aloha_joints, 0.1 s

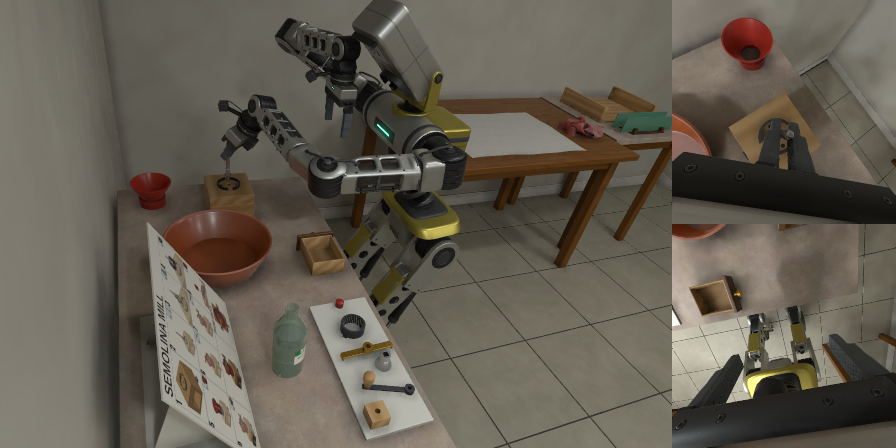R joints 122 31 -73 128 -48 97 -77, 219 -80 314, 0 0 -100, 0 -100 0, 110. L joints 83 -8 -74 71 -119 75 29, 504 -188 187, 37 -40 -84, -73 -68 0, 10. Torso joints 355. Base. Camera 751 1068 856, -37 -73 -57, -92 37 12
[1.444, -0.137, -1.284, 1.236, -2.070, 1.306, 0.506, 0.09, 2.132, 0.545, -1.281, 2.227, -0.830, 1.694, -1.337, 1.00, 0.355, 0.000, 0.000, 0.000]

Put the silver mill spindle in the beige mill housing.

[1.448, -0.126, -1.281, 1.257, -2.071, 1.317, 0.523, 0.00, 2.133, 0.545, -1.281, 2.227, -0.830, 1.694, -1.337, 1.00, 0.355, 0.000, 0.000, 0.000]
